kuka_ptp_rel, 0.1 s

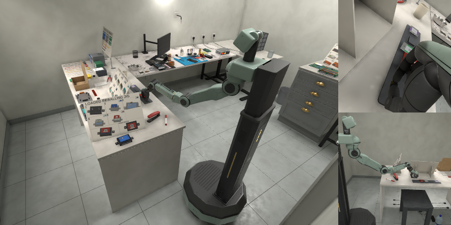R joints -10 48 54 -12 -65 26, 875 118 35, 5 7 -100, 97 -24 3, 2, tips 23 40 129, 25 70 131, 8 53 79, -13 49 71. Torso joints 503. Base. Camera -396 1086 1019, 56 -59 -58, -70 -71 4

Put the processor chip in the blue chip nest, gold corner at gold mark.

PTP_REL {A1 0.00, A2 0.08, A3 -0.07, A4 0.00, A5 -0.01, A6 0.00}
GRIP(0.0)
